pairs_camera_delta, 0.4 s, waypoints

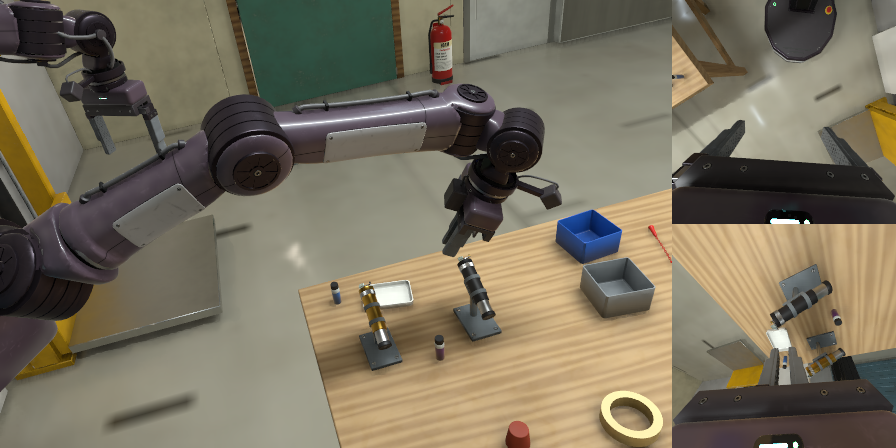R 181 31 836, -26 67 69, -12 69 -71, 13. L -370 -140 976, 14 81 57, -93 -9 36, 110. Camera 677, -15 -81 -57

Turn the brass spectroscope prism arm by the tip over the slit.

R: position x=-45 y=+7 z=-4 rotation rx=-17.0 ry=+11.5 rz=+17.2 | L: position x=+0 y=+0 z=-1 rotation rx=+0.1 ry=+0.0 rz=-0.1
